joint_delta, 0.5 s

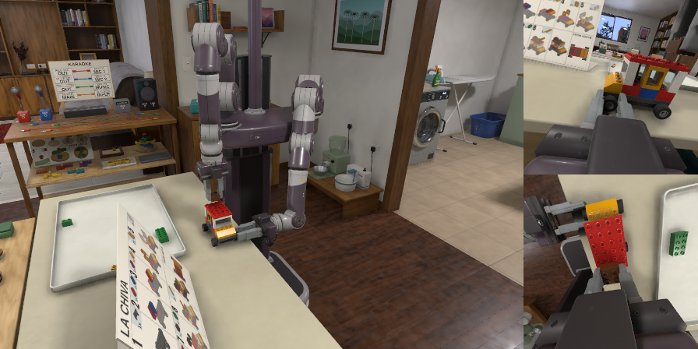R joints 35 0 65 115 -8 0 -25, 221 -301 131, 0 0 -100, -2 -100 0, 30. L joints -40 97 43 21 -52 -79 14, 326 -260 22, -1 -100 1, -100 1 -1, 27. Torso joints 789. Base. Camera 1193 -638 662, -80 43 -41, 47 88 1

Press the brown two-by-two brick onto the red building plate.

R495519528454503500503490 L500501499500500501500473 B500500500
